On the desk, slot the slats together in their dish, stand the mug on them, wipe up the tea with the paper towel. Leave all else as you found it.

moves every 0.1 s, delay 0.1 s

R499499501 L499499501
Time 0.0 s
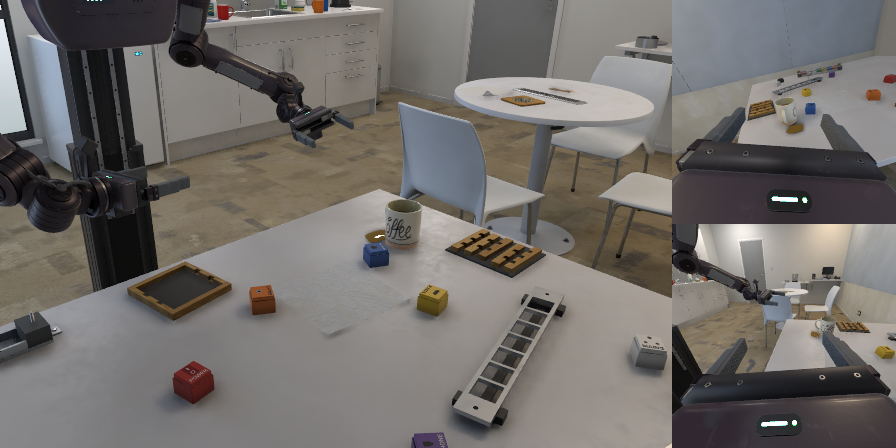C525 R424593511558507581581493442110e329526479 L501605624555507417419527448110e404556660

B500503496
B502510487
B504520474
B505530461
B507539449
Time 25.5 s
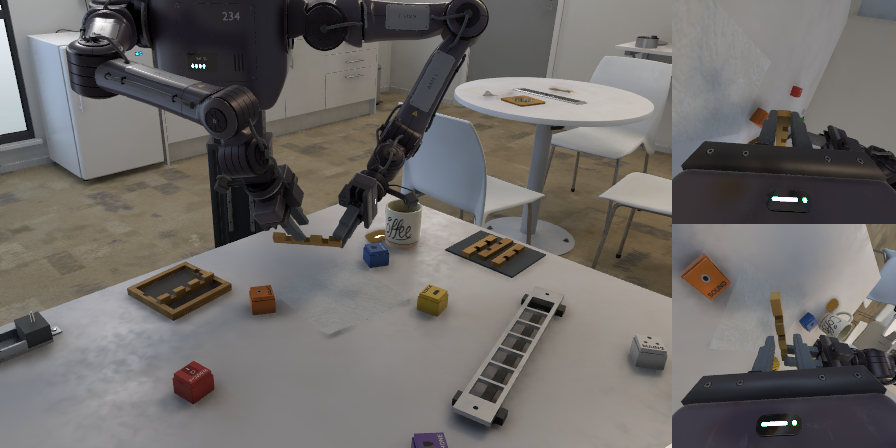C525 R487618507541581542513450586026e397544518 L504623507455547424492413451019e570531590

hold
hold
L499500502
hold
hold
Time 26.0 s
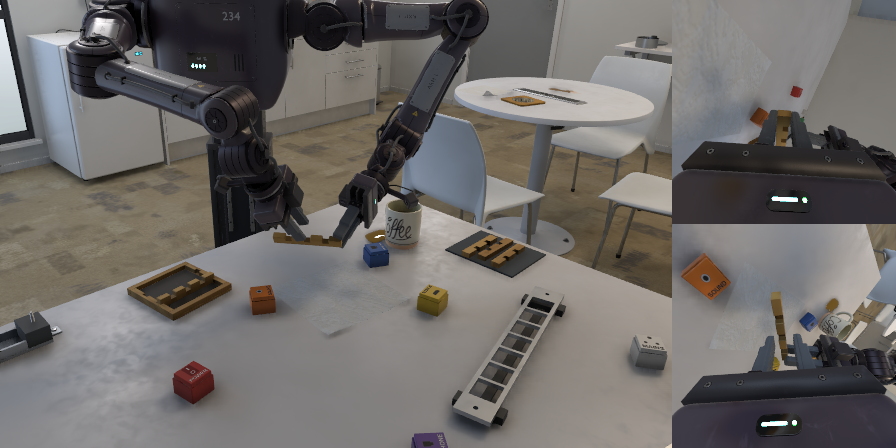C525 R487618507541581542513450586026e397544518 L504624508455547424492413451019e570531590

R499500501
R501503502
R503507503499499499500
R504510504
R504511505
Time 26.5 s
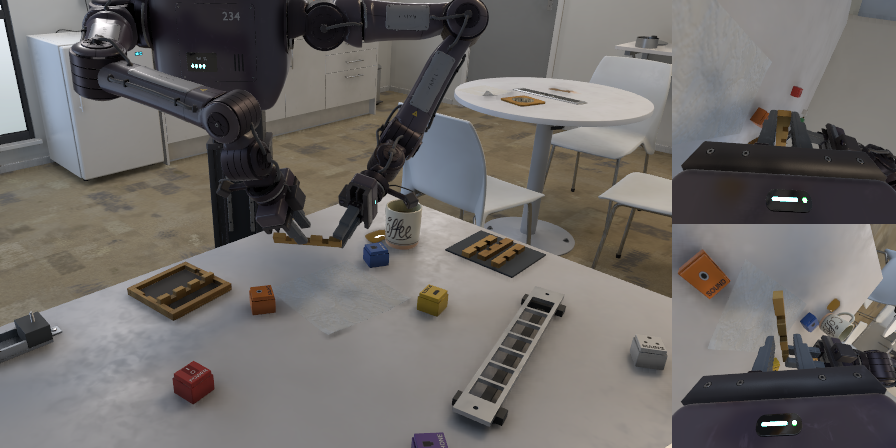C525 R489621508541581541512450586026e398546519 L504624508455547424492413451019e570531590

R504508505
R502505504
R500503503
hold
R499499502
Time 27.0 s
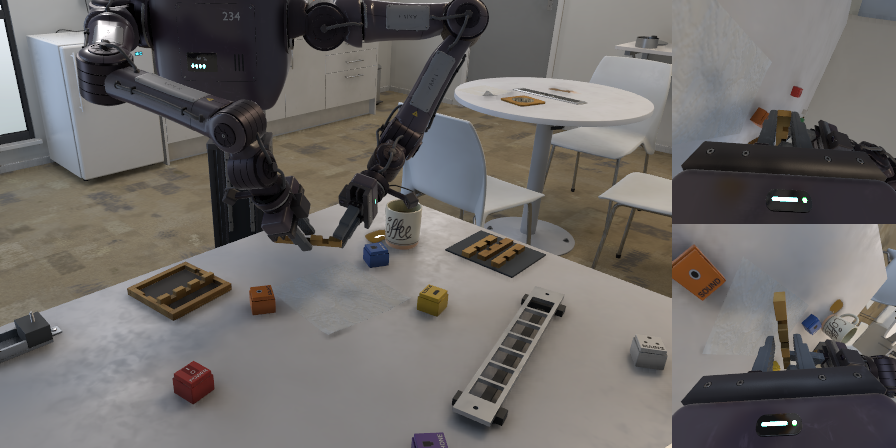C525 R490624509541581541512451586026e400548519 L504624508455547424492413451019e570531590

R499499502500500500474
hold
hold
hold
hold
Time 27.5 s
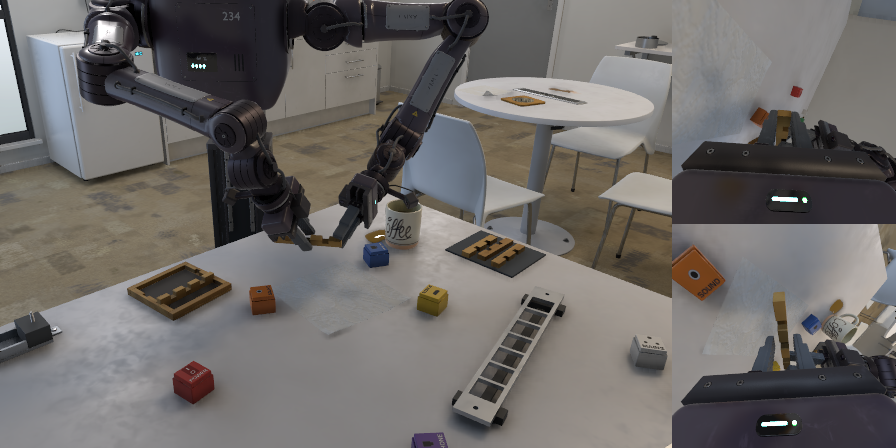C525 R490624509541581541512450586026e400548519 L504624508455547424492413451019e570531590

hold
hold
hold
R499499501
hold
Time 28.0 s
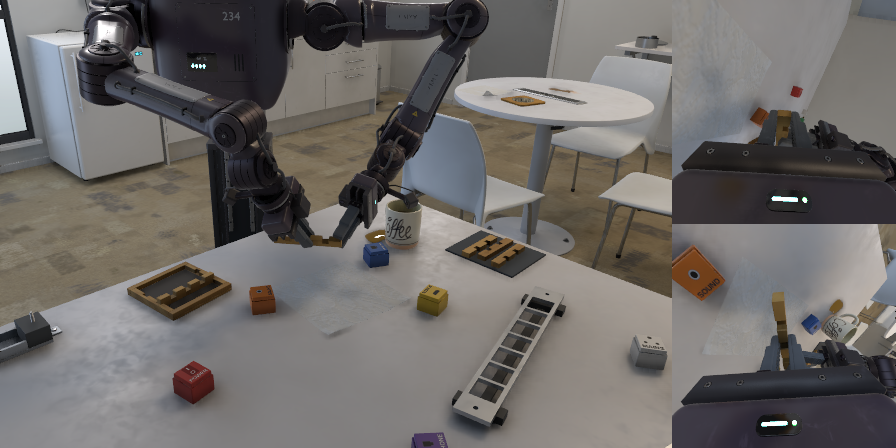C525 R490624509541581541512450586011e400548519 L504624508455547424492413451019e570531590

L499499501500500500510
L499499501500500500508
hold
hold
L500498502
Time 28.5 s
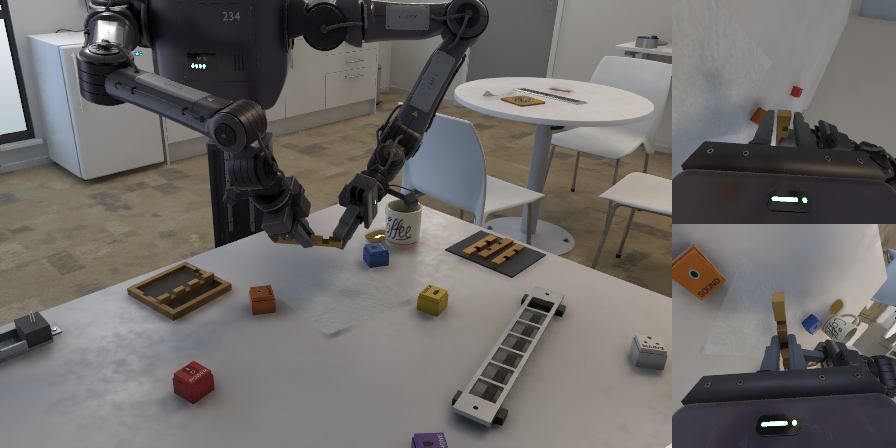C525 R491624509541581541512451586011e400548519 L504624508455547424492413451027e570531590

L502496506
R498499501 L506494511
R496501498499499500500 L514493518503497499500
R492504496499497499500 L521493522506494499500
R482505498497493498500 L525497521509491498500
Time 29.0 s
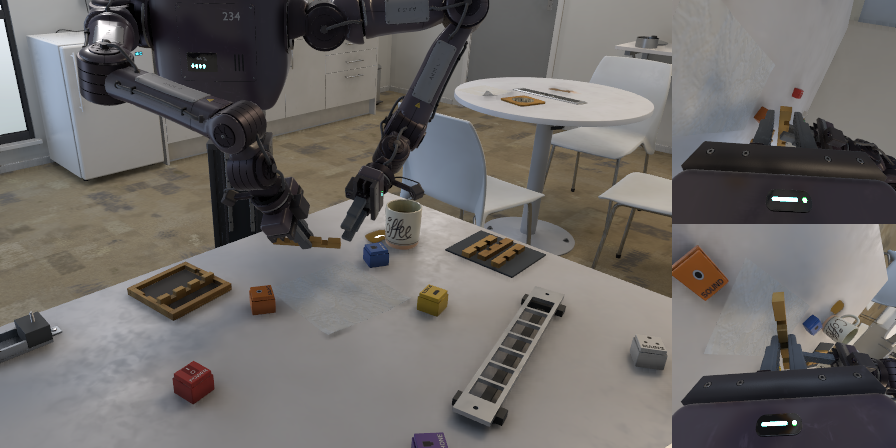C525 R489625508540582542510451587011e400547519 L511621515458551425494416446027e569520590

R471506500494489498500 L528502518512489497500
R464506502493486497500 L527504516513488497500
R461506504492484497500 L526505516513487497500
R461506505492484497500 L527506515513487496500
R461506505492484497500 L527506514513488496500
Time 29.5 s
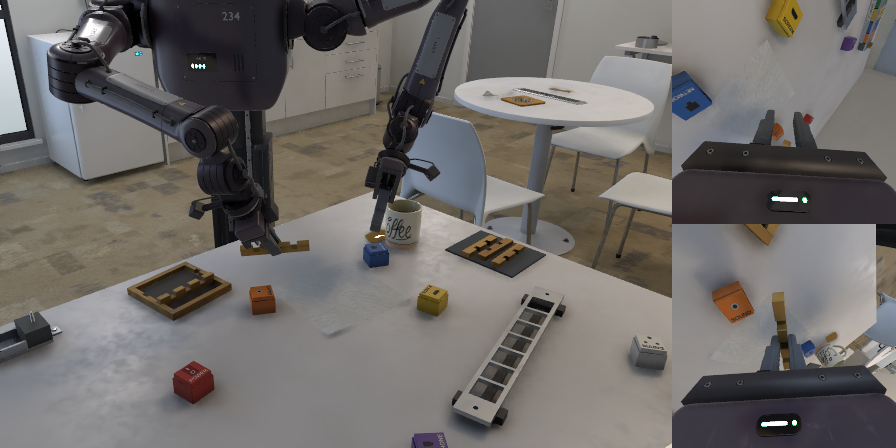C525 R471629509534585540484463592011e385546517 L526623523479571432504432427027e565505589

R461506505492484497500e474489498 L526506514512488497500
R462506504492484497500 L525506514512488497500
R461506504492484497500 L525505514513488496500
R461506505492484497500 L525505514513488496500
R461507504492484498500 L525505514513487497500
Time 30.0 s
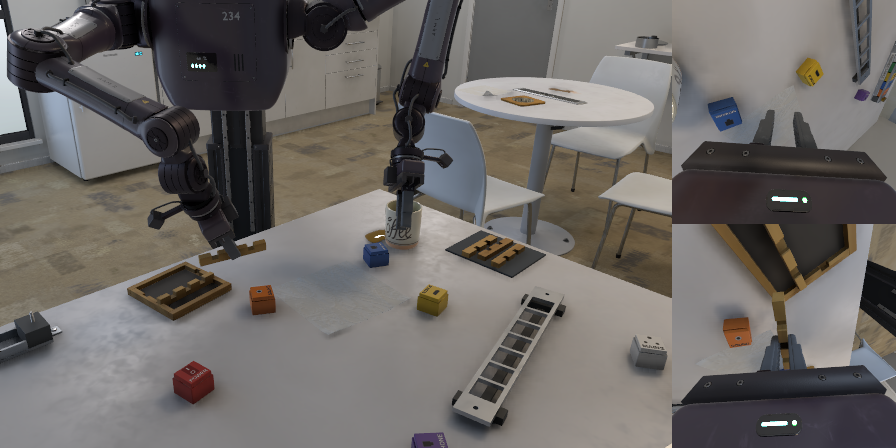C525 R449633511528589536454480586011e368541517 L541627531498586449519450415027e561497589

R461508504492484498500 L525506515513487497500
R462508504492484497500 L525506515513488496500
R462510504492484497500 L525506515513488496500e499499492
R463511504492485497500 L524505515513488497500
R467513504493486497500e482494506 L524505515513487497500
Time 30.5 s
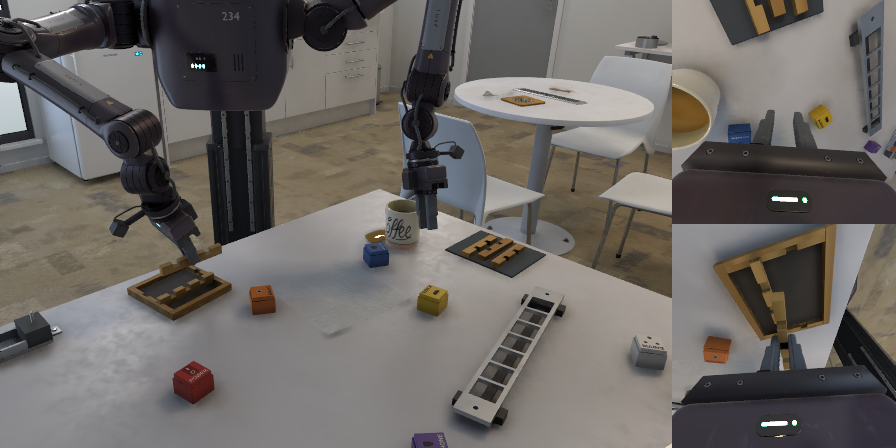C525 R429638512522593529429495570011e354537521 L555631538513595473537470412027e559495586

R476514503495490498500 L524506515513487497500
R485515502497494499500 L524507516513488497500
R492514501 L524507516513488497500
R497510501499499500500 L523507516513488496500
R499505501 L523508516513488496500
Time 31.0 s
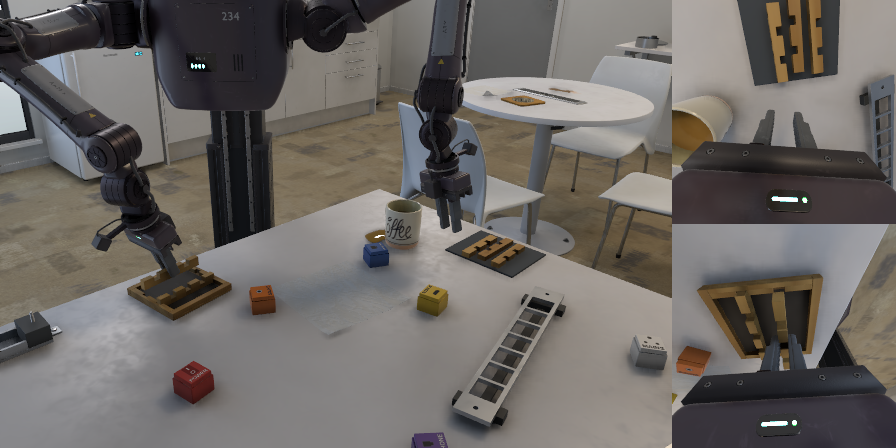C525 R421646513521594527421500562011e351538523 L569635546522598501557488418027e563502583

L522509516513488497500e509526490
L520512514512489497500e509529490
L516514511509491497500e510534496
L508514507505495498500e508529500
L502512504
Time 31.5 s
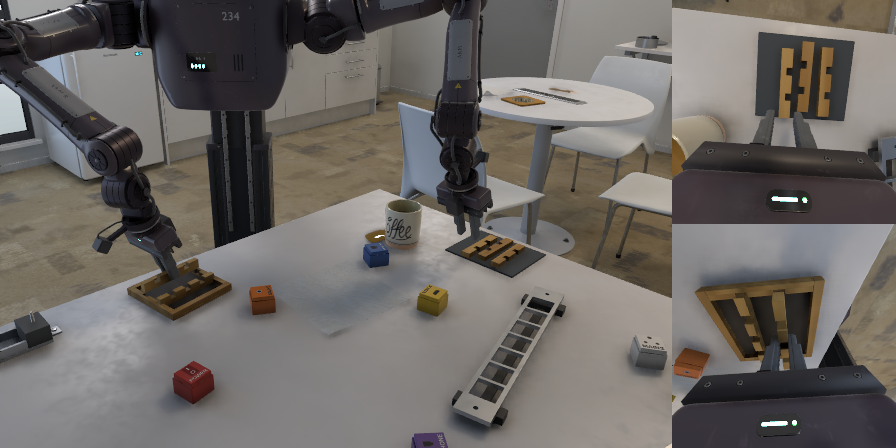C525 R421647513521594526421500562011e351539523 L578642552524594524570500429027e567516580

L500506502500500500500
hold
L499499501
hold
R500500501
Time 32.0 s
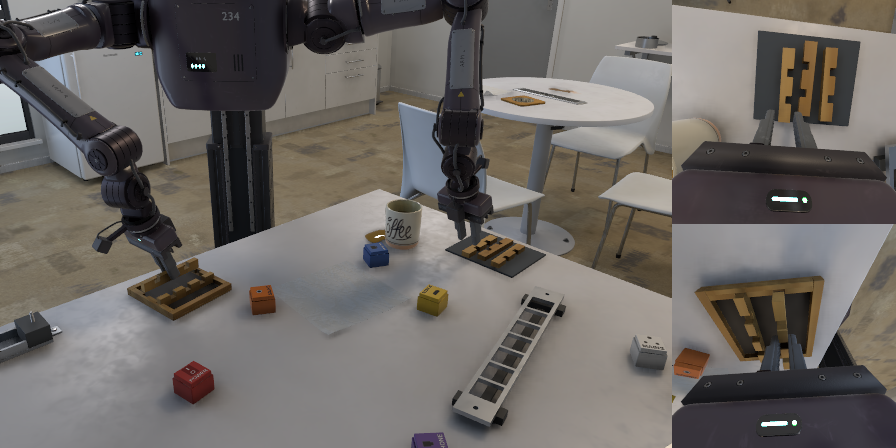C525 R421647513521594526421500562011e351539523 L579644553524594524570500429027e568519580

R501502502500500499500 L499502501
R501505502 L499507501500499500500
R499505501 L499510501
R499504501 L500511502500499500500
R500503502 L500509502
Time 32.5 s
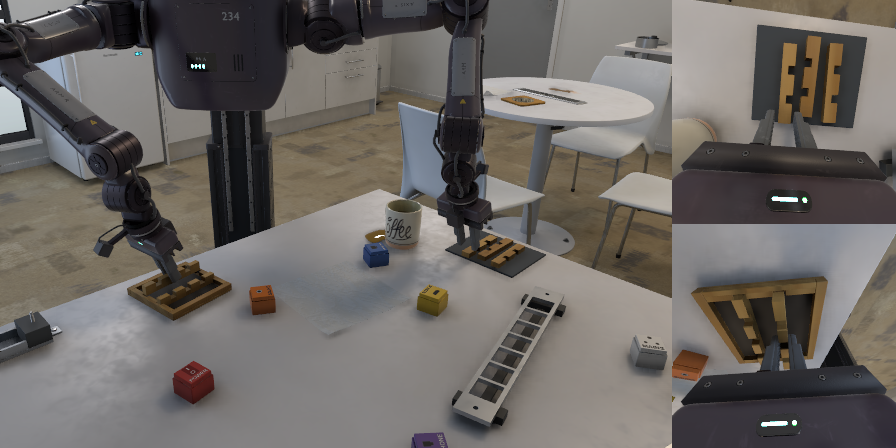C525 R421648513522594526421501562011e351540523 L578648552524594524571500430027e569523581

L499507502
R499500501 L499505502e502512503
R499501500 L500503502e500504498
R499503500
R499504500500500499500
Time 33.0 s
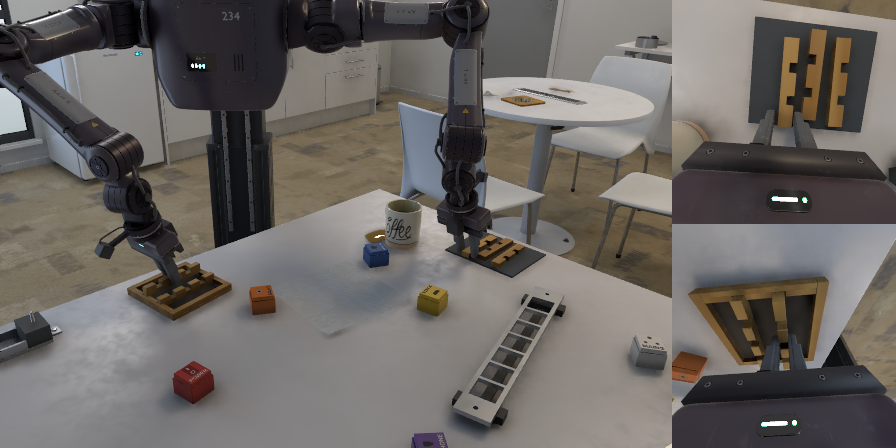C525 R422650513522594526422501562011e352541523 L579652552524594525571500430027e569530583

R499504501
R499504501
hold
hold
R499501501
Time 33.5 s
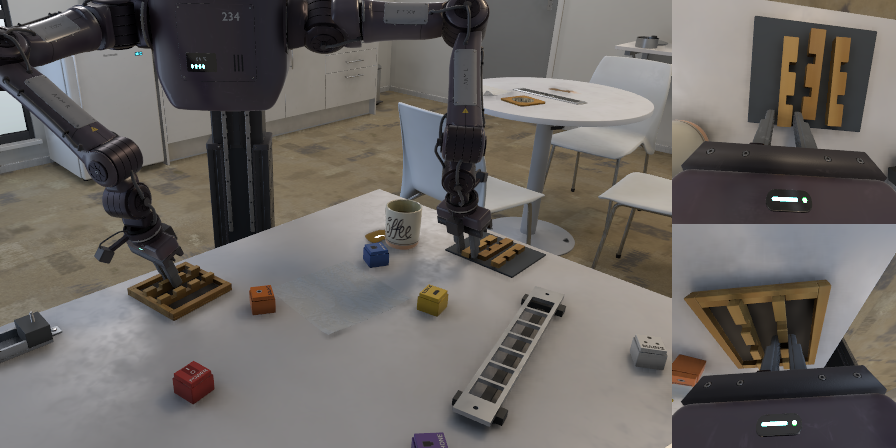C525 R421651513522594526422501562011e352542523 L579652552524594524571500430027e569530583

L499498502
hold
L499497502
hold
hold
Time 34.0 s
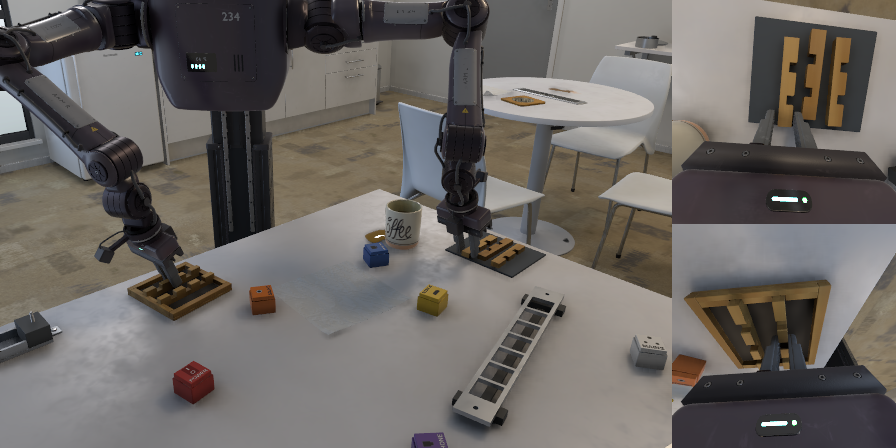C525 R421651513522594526422501562011e352542523 L579652553524594525571500430027e569529583

hold
R499501501499500500510 L500498501500500499473
R499501501499500500508
hold
L499498502
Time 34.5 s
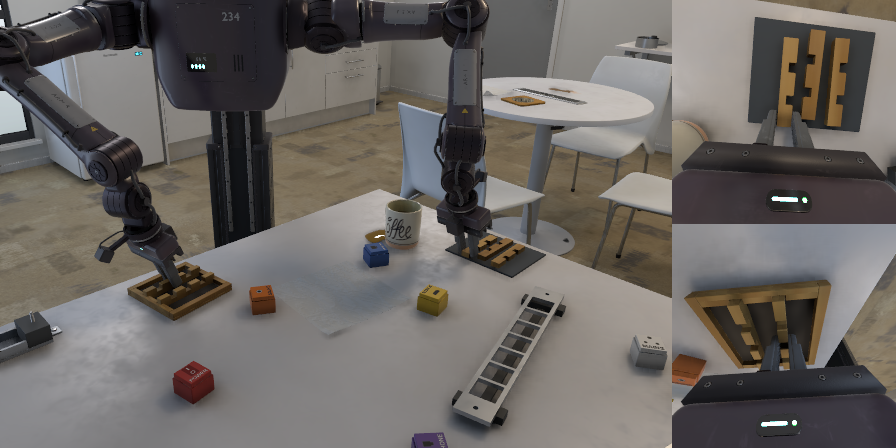C525 R422651513523594526422502562011e351542523 L579652552524594525571500430019e569530583

hold
hold
R499497501 L499495502
R499491501 L499490502e499492501
R502483502499500499500 L499481501e498480497
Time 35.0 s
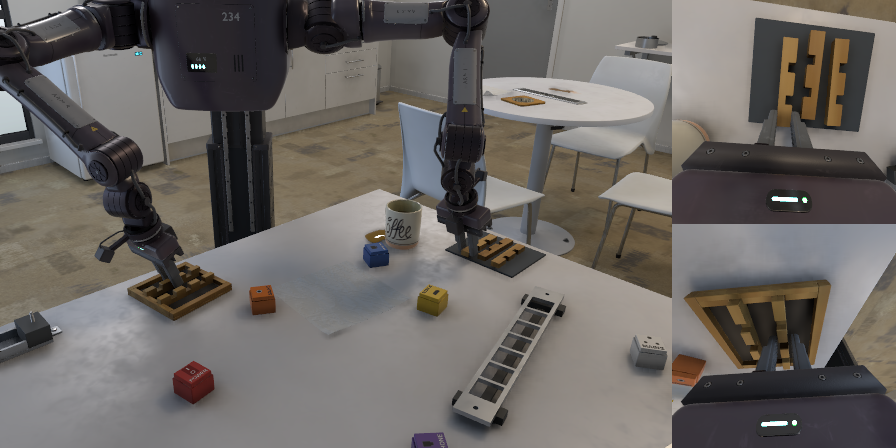C525 R421650513522594526422502562019e351541523 L579650552524594524571500430019e569528583

R508476504496498498500 L499470501500500500500
R515475506491496497500 L497460501500500501500
R523479508487495495500 L494453500500499502500
R529483510485494494500 L486454497499496505500
R531486511484493494500 L473460492499493509500
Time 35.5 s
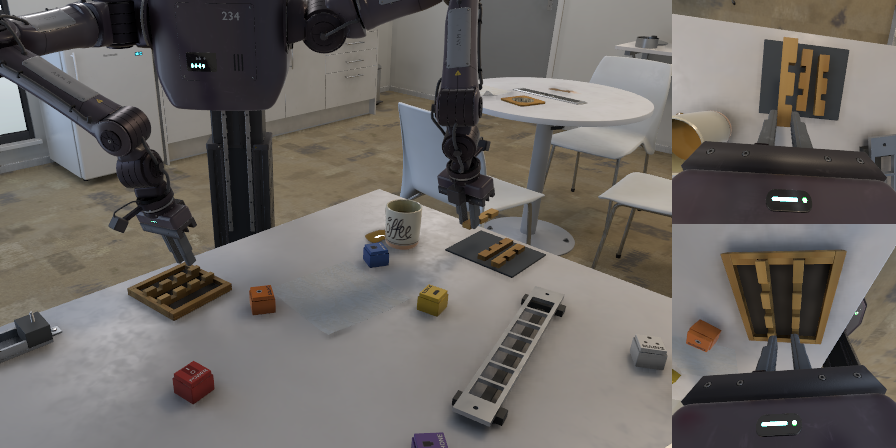C525 R432639517528596510418518554019e348536524 L575629551520595524573502432019e564505582

R531488511484493494500e509497495 L464470488499491512500
R531488511484493494500e512498494 L460480484498490514500
R531489510484493494507e513501493 L458487484498490514500
R531490511484493493500e515503494 L457492484498490514500
R530490512484493493500 L457495484498489515500
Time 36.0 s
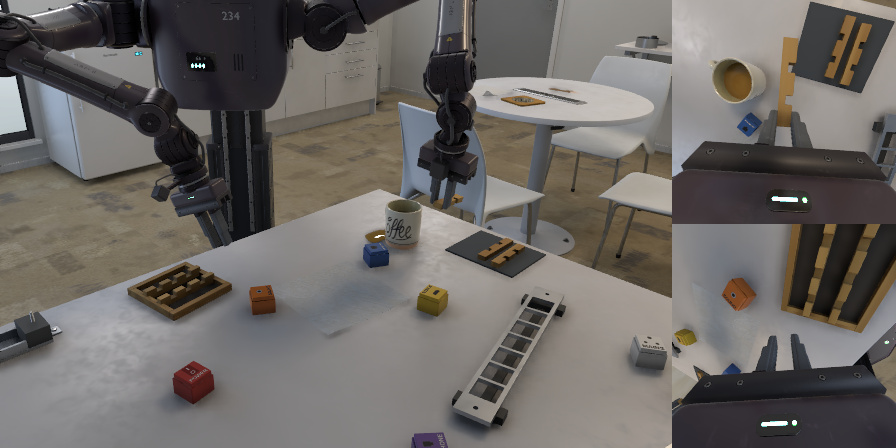C525 R450632522539591486415542533019e355536521 L554619543492597522582519446019e564503586

R530489512484493494500 L457497484497489515500e506516502
R531489511484494494500 L458498483497490514500
R531489511484494493500 L458499484498490514500
R531489511484493493500 L458500483498489514500
R531488511484493494500e528504494 L458499483497489514500
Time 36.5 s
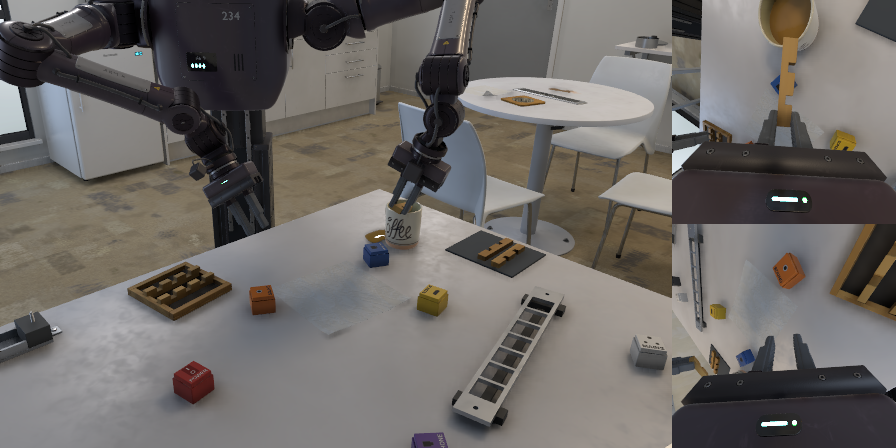C525 R467627528553578465419558507026e368540518 L531618533462592513583540462019e568514588

R531489512484493494500e534499495 L458499484497490514500
R532489512484493493500 L458499483497490514500
R533489511484493493500 L461499484497490514500
R533489510484493494500 L465499486498491513500
R533491509485494494500 L472498489498493509500
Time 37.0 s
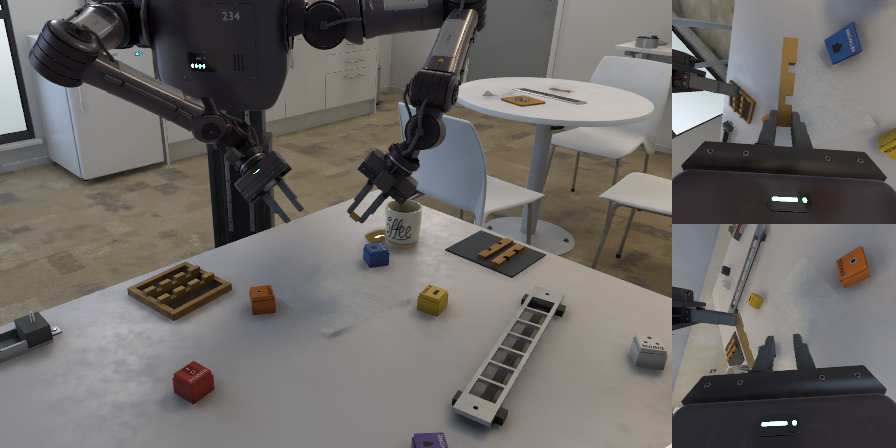C525 R486621534566558452427564477026e390537516 L509618523438579500576560475019e570526589

R533493507486494494500 L481498492498495506500
R527496504489495495500e539494510 L490498496499497504500
R518501499e515507504 L496499500
R509503496e500511500
Re498506499
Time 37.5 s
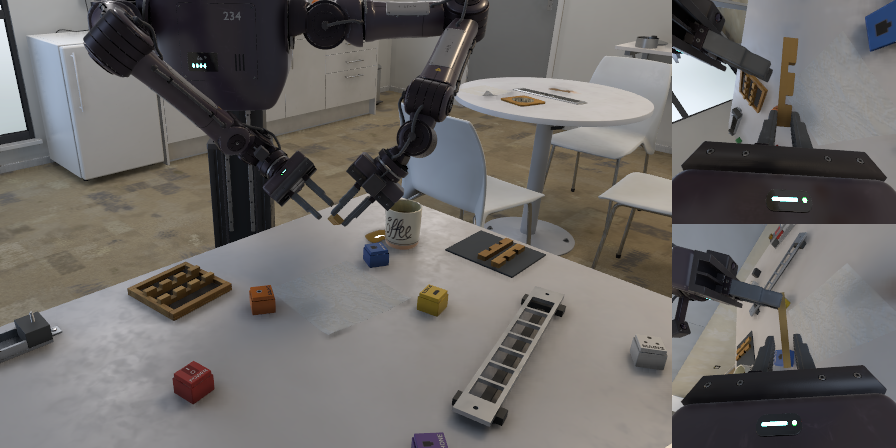C525 R499620534572546449433564463026e406535520 L504618521433574495573564478019e570529589

hold
hold
hold
hold
hold
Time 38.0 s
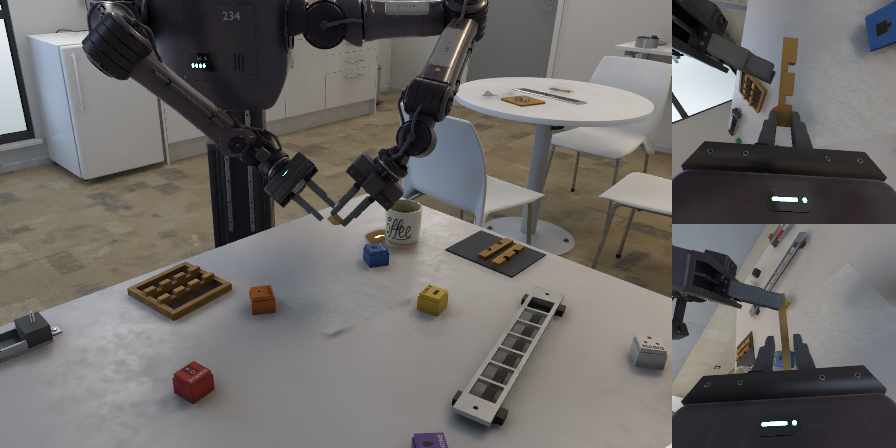C525 R499620534573546449433564463026e406536520 L504618521433574496573564478019e570528589

L498500501
hold
hold
hold
R501501498499500500500e496506500
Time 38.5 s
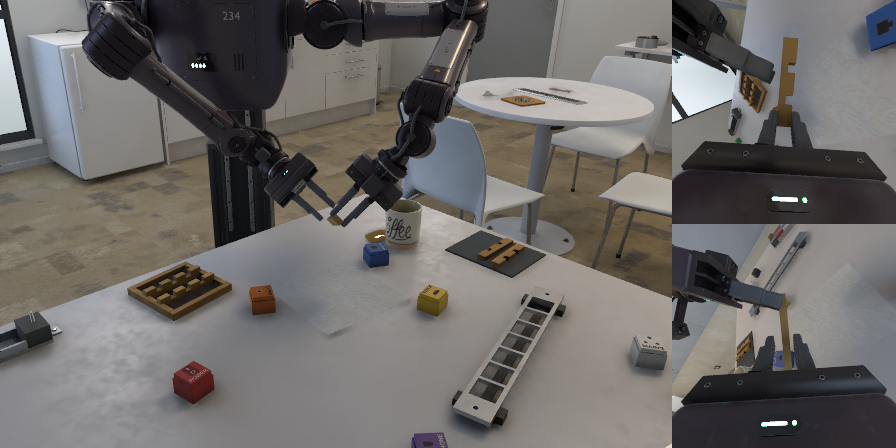C525 R499620534573546449433564463026e406536520 L504618521433574496573564478019e570529589

R503503495499500501500e493510499
R505504494e494512499
R507504494e496511500
R506504495e497512500
R504503497e496510500
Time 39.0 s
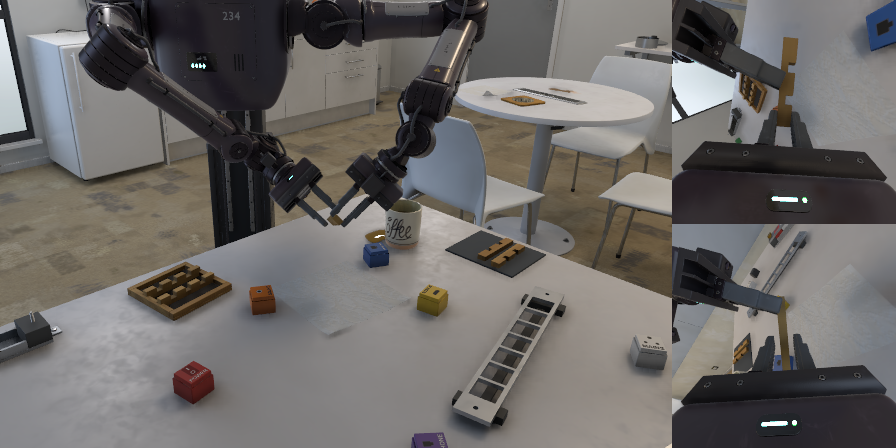C525 R502623531572546449432563462026e404541519 L504618521433574496573564478019e570529589

hold
hold
R499499501
R499499501499500500474
hold
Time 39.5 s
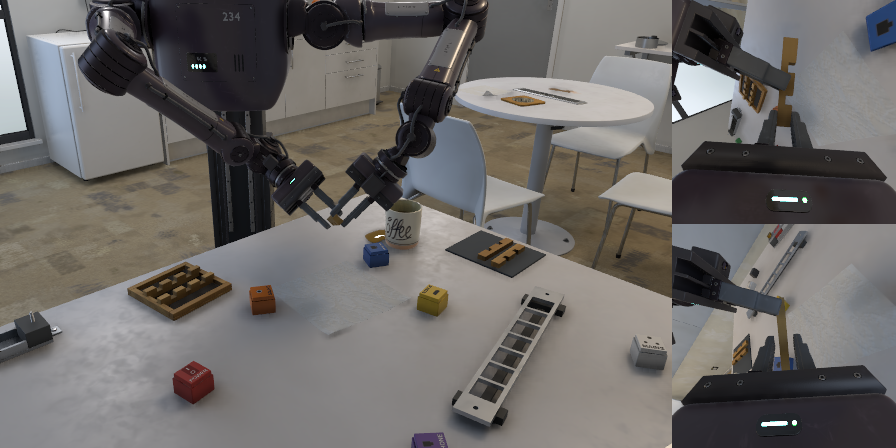C525 R503623530572546448432563462026e404542519 L504618521433574496573564478019e570529589

hold
hold
hold
hold
hold
